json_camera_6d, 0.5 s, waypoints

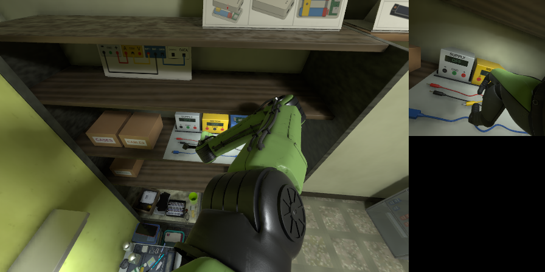R -18 44 801, -23 40 89, 31 -84 45, 14, tips 17 27 106, 18 67 108, 6 43 75, -10 40 66. Base. Head -63 45. Camera 1610, 0 -71 -71
{"arm": {"position": [-0.018, 0.044, 0.801], "rotation": [-0.923, -0.379, -0.072, 0.308, -0.836, 0.454], "gripper": 0.014, "thumb": [0.017, 0.027, 0.106], "index": [0.018, 0.067, 0.108], "middle": [0.006, 0.043, 0.075], "ring": [-0.010, 0.040, 0.066]}, "base": [0.000, 0.000, 0.000], "head": [-1.093, 0.787]}

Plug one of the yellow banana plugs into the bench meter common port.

{"arm": {"position": [-0.014, 0.042, 0.828], "rotation": [-0.982, -0.167, -0.086, 0.106, -0.868, 0.485], "gripper": 0.013, "thumb": [0.017, 0.027, 0.106], "index": [0.017, 0.068, 0.108], "middle": [0.006, 0.044, 0.075], "ring": [-0.010, 0.040, 0.066]}, "base": [0.000, 0.000, 0.000], "head": [-1.091, 0.786]}
